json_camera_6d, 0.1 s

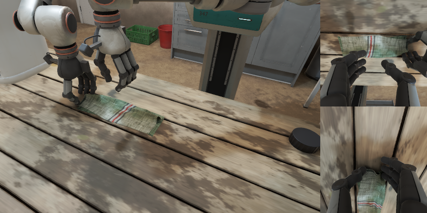R -260 -36 654, -1 76 65, 28 -62 73, 35, tips 0 -27 145, 23 26 146, 0 26 146, -23 26 147. L -123 -75 552, -2 78 62, -87 -32 38, 36, tips 0 28 145, 23 -26 147, 0 -26 147, -23 -26 146. Base. Camera 402, 2 -78 -62
{"right": {"position": [-0.260, -0.036, 0.654], "rotation": [-0.959, -0.189, 0.210, 0.283, -0.623, 0.730], "gripper": 0.035, "thumb": [0.000, -0.027, 0.145], "index": [0.023, 0.026, 0.146], "middle": [0.000, 0.026, 0.146], "ring": [-0.023, 0.026, 0.147]}, "left": {"position": [-0.123, -0.075, 0.552], "rotation": [-0.501, 0.529, -0.685, -0.865, -0.325, 0.382], "gripper": 0.036, "thumb": [0.000, 0.028, 0.145], "index": [0.023, -0.026, 0.147], "middle": [0.000, -0.026, 0.147], "ring": [-0.023, -0.026, 0.146]}, "base": [0.000, 0.000, 0.000]}

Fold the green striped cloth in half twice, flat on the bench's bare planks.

{"right": {"position": [-0.260, -0.035, 0.656], "rotation": [-0.959, -0.189, 0.210, 0.282, -0.624, 0.728], "gripper": 0.036, "thumb": [0.000, -0.028, 0.146], "index": [0.023, 0.026, 0.147], "middle": [0.000, 0.026, 0.146], "ring": [-0.023, 0.027, 0.147]}, "left": {"position": [-0.124, -0.075, 0.552], "rotation": [-0.501, 0.529, -0.685, -0.865, -0.325, 0.382], "gripper": 0.037, "thumb": [0.000, 0.028, 0.144], "index": [0.023, -0.026, 0.147], "middle": [0.000, -0.026, 0.146], "ring": [-0.023, -0.026, 0.146]}, "base": [0.000, 0.000, 0.000]}
